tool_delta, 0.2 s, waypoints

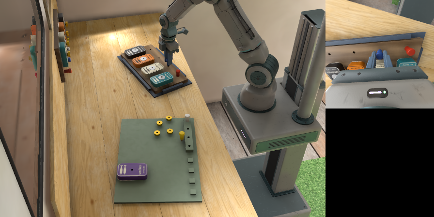R 17 1113 1616, -1 100 0, 51 1 -86, 20. Base. Camera 1174, -1 66 75, 100 1 0

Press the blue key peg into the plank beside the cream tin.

R500499501500500500491 B500500500
